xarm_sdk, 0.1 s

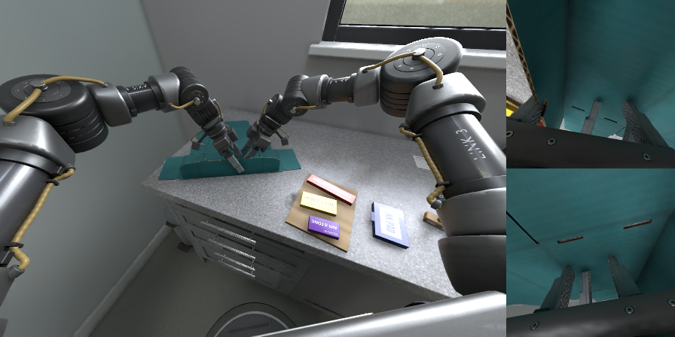R 625 -52 18, 2 56 -83, -100 3 0, 50. L 585 -27 26, -15 -46 -87, 99 -3 -16, 96. Base. Head -8 44. Camera 128 -12 425, 71 -10 -69, -14 -99 0
right.set_servo_cartesian([625.4, -51.7, 18.1, -179.7, 34.1, -91.8])
right.set_gripper_position(384)
left.set_servo_cartesian([584.6, -26.5, 26.4, -169.6, 27.2, 93.3])
left.set_gripper_position(741)
base.move(0.0, 0.0, 0.0)
head.move(-8.1, 44.1)

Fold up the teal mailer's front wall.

right.set_servo_cartesian([624.6, -51.3, 2.2, -180.3, 33.1, -92.1])
right.set_gripper_position(386)
left.set_servo_cartesian([587.8, -25.6, 14.1, -169.1, 29.2, 94.0])
left.set_gripper_position(739)
